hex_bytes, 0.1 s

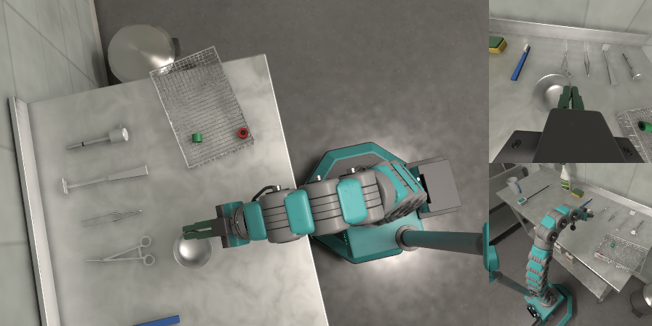R -119 925 -15, -77 62 -13, -18 -2 98, 4. Camera 1924, -1 99 14, 100 1 0

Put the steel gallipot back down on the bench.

7887D086B8177D2898FFF
